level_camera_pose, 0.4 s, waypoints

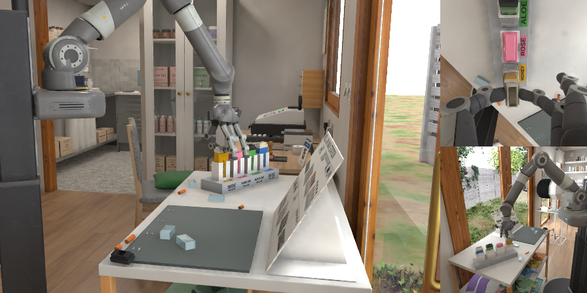R 10 292 1578, 2 100 -4, 68 -4 -73, 20, tips 0 -25 157, 30 94 176, 0 18 160, -30 95 176. Base. Camera 438, 0 17 99, 100 -1 0
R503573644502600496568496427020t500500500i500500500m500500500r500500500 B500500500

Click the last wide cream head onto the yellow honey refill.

R502576644501600496568496427005t500510495m500483491
